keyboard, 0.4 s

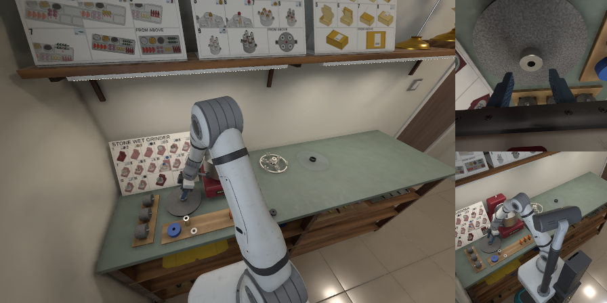R -228 660 487, -39 92 -10, 25 0 -97, 51. Base. Camera 731, 0 63 78, 100 0 0

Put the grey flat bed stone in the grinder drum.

> f29 s1
